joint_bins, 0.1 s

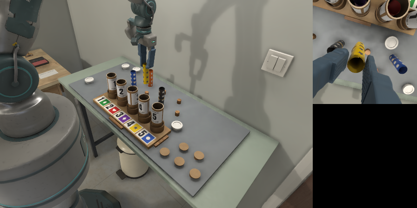R joints -22 29 108 0 43 4, 511 197 230, 0 0 -100, -31 95 0, 28. Torso joints 326. Base. Camera 191 -571 667, 35 69 -63, 90 -43 3

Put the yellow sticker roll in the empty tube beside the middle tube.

133 120 136 128 128 123 75 128 128 128 128
